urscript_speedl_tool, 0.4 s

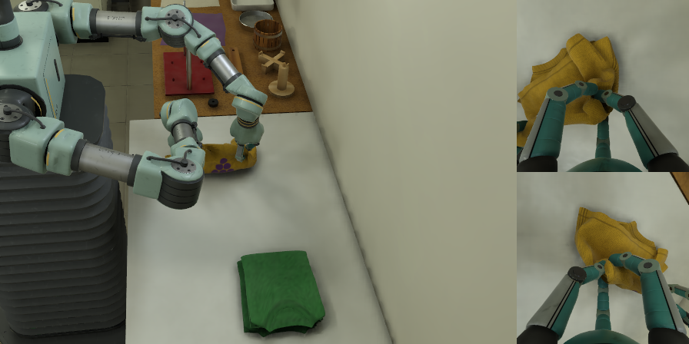R -131 1119 1173, 5 92 38, 97 -14 22, 14, tips 0 3 145, 17 9 144, -19 12 145. L 33 1119 1202, -1 97 24, 99 -3 15, 16, tips 0 -6 143, 15 -9 143, -21 -11 145. Base. Camera 1995, 5 71 70, 100 -6 0

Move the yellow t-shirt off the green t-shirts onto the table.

speedl(in_tool([-0.054, -0.009, 0.034, -0.02, 0.09, 0.00]), a=5) # right
rq_move(255) # right
set_thumb([0.000, 0.000, 0.000]) # right
set_index([0.000, 0.000, 0.000]) # right
set_middle([0.000, 0.000, 0.000]) # right
speedl(in_tool([-0.049, -0.002, 0.043, 0.00, 0.05, 0.00]), a=5) # left
rq_move(233) # left
set_thumb([0.000, 0.000, 0.000]) # left
set_index([0.000, 0.000, 0.000]) # left
set_middle([0.000, 0.000, 0.000]) # left
set_base([0.000, 0.000, 0.000])
